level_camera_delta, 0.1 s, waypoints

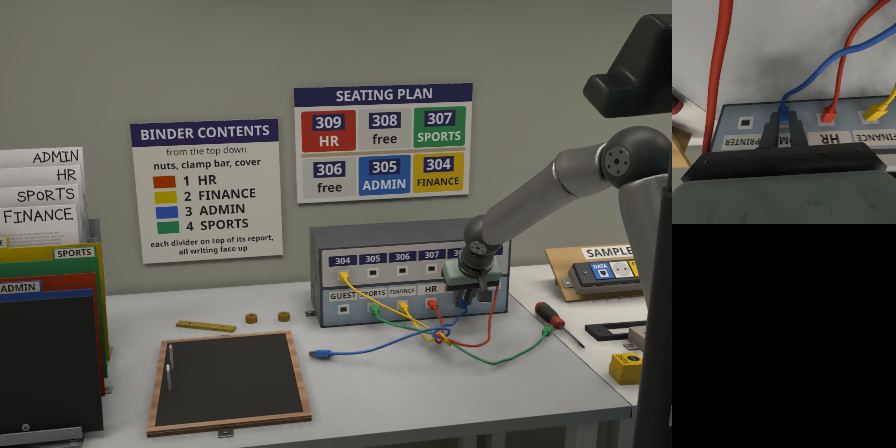R 263 573 1411, -6 82 57, -99 4 -15, 14. Camera 625, 0 27 96, 100 1 0

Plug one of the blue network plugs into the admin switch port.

R498500513501500501486
